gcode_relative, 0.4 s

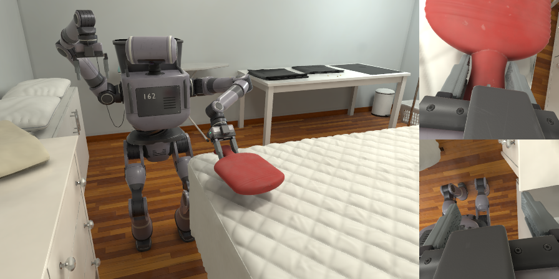R 399 -281 1194, 0 0 -100, 0 -100 0, 94. L 648 197 892, 69 6 -72, 11 -99 2, 57. Camera 1703 -198 1418, -89 27 -38, 29 96 -1

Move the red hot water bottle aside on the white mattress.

T2 G91 G1 X-5.1 Y-22.5 Z-6.4 A-0.2 B-0.4 C-0.4 S47.2
